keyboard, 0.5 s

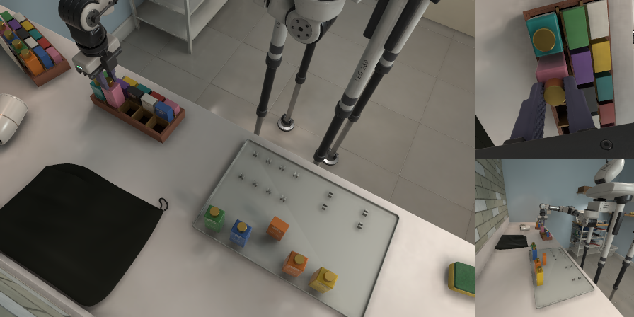R -299 769 623, 0 100 1, 52 -1 86, 21. Base. Camera 901, 5 89 46, 100 -5 0

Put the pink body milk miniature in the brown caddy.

> f24 x21
